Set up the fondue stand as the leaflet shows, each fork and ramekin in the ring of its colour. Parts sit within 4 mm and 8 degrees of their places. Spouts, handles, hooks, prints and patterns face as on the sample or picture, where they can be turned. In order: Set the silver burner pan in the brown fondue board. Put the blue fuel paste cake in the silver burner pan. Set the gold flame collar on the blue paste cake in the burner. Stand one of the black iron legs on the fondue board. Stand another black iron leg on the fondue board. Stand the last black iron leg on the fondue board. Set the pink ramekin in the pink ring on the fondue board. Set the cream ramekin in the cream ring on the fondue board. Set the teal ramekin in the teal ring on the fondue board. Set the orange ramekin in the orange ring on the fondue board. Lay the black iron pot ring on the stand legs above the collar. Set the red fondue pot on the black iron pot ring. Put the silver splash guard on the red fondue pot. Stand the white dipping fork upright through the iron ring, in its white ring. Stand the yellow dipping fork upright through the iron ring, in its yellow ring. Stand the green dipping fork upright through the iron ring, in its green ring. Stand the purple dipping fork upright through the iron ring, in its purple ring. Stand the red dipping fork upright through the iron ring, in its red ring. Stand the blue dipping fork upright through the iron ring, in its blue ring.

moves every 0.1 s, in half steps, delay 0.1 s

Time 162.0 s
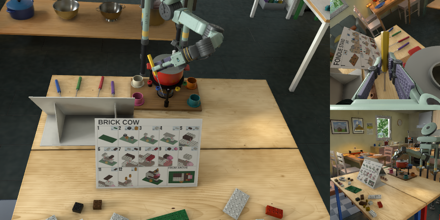C546 R511723529415553500524537590016e584722610

R568460497527488528500
R568460502528490525500
R570462506529490527500
R568468508529492527500
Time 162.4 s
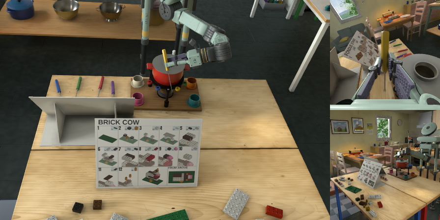C546 R526715528407536502510522597016e586724612

R571476509529494527500
R567496509528496525500e514518512
R556524509528496525500
R537544506524498522500
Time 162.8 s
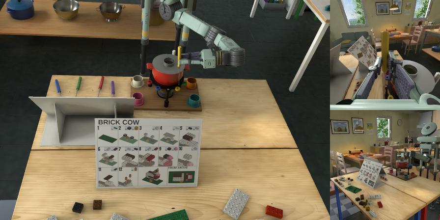C546 R540712530402517503503503600016e589727614

R519548503518500516500
R503534501510500509500
R498516501
hold
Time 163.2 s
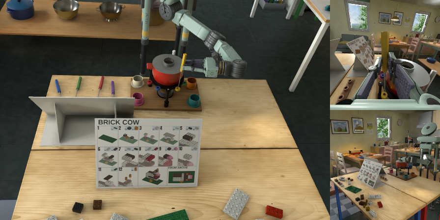C546 R543720531400506503503491600016e590736616

hold
R498502496
R500504496
R498506496
R500508500501500502500
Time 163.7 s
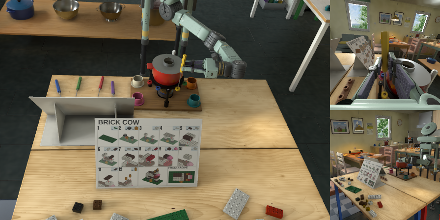C546 R543721530400506503502492600016e590737616

R498514501
R501518502
R499524503
R499530503
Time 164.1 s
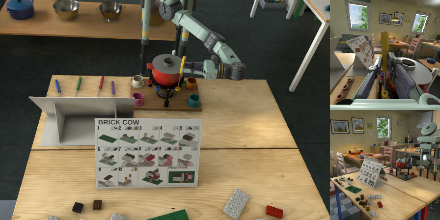C546 R543723531400506503503491600016e590738616

R499538503
R501544502
R502548504
R500550504
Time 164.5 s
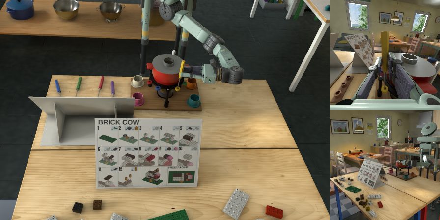C546 R543732531400505503503491600016e590744618

R498552505
R498548505
R498542505495502498500
R500534504492500497500
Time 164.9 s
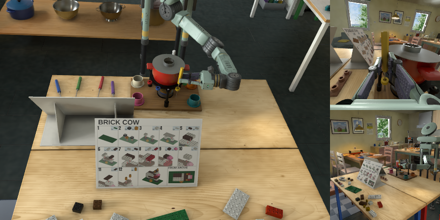C546 R543741532400505503503491600016e590749619

R498530505490500498500
R500524504490500498500
R500518504492500497500
R501512502495500498500
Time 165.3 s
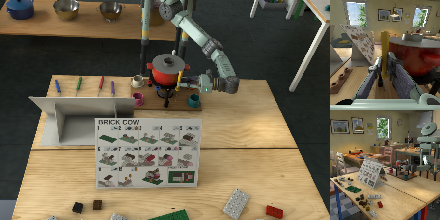C546 R542748533400507503503498600016e591752620

R500506500
R500502500
hold
hold
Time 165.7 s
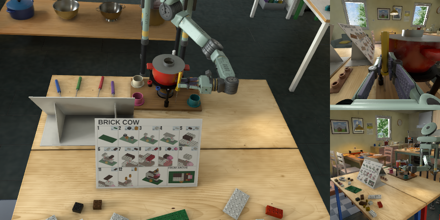C546 R542749533400508503503500600016e591753621

R500500500500500500510
R500500500500500500505
hold
hold
R511498500
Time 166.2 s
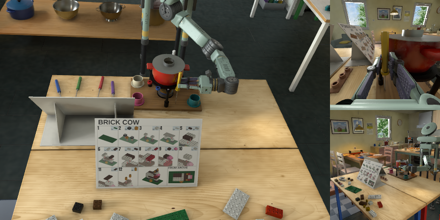C546 R542749534400508503503500600021e591753621

R528492499499500498500
R534470499493500494500e508462494
R523438499486502486500
R512408502479502481500
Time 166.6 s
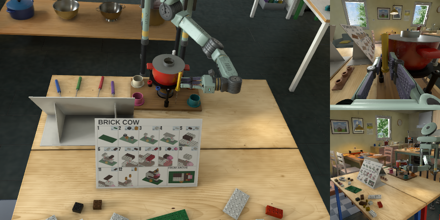C546 R547747533401510503503501600021e591750620

R505396502476504478500
R499390503475504476500
R488392503476504478500
R468402507476506478500
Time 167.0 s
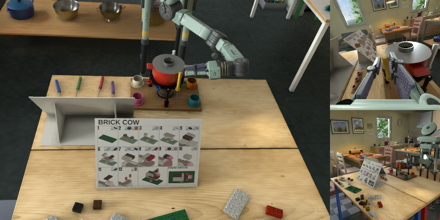C546 R548724534404527502507519598021e593730618

R443420513475508476500
R419460514477508475500
R406500518477508477500e507480506
R401530518478510479500
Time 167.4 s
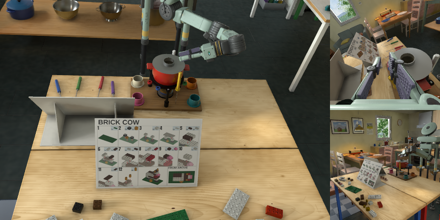C546 R535711536410544501517534593021e593721618

R397542517477512477500
R398544516479512476500
R398544516479512476500
R397542519479514476500
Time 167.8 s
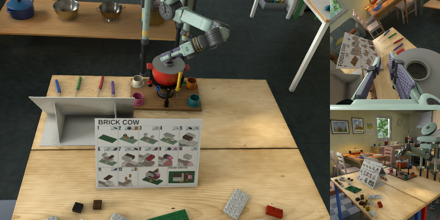C546 R514719540419559500531544584021e591720617

R397542519479514476500
R399542518480514478500
R399542518482516477500e462474472
R398542516483516475500e452464468
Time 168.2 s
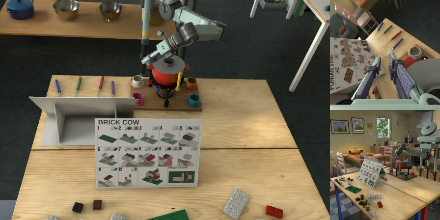C546 R495727543428570498545548575021e587718613

R398540516483516475500
R397540519484518476500
R399542518484518476500
R399542518486518476500
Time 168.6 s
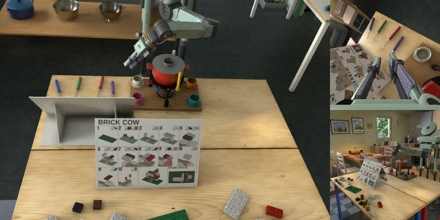C546 R474735547442581497562547562021e575711606

R398540516486520476500
R398540516486520476500
R401540518487520475500
R399540518487520475500
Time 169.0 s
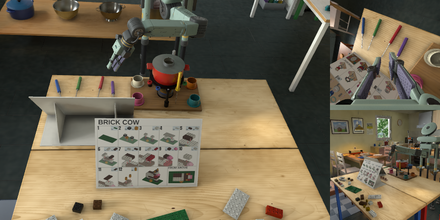C546 R453744550456590496578540548021e557706598

R401540518489520474500
R397542519489522474500
R401542518490522476500
R401546518492522475500
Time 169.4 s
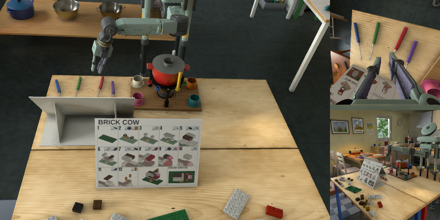C546 R432753554473596494591527532021e531703593

R407554515494522474500
R419562514494520476500
R437572511495520478500
R459572506497518482500
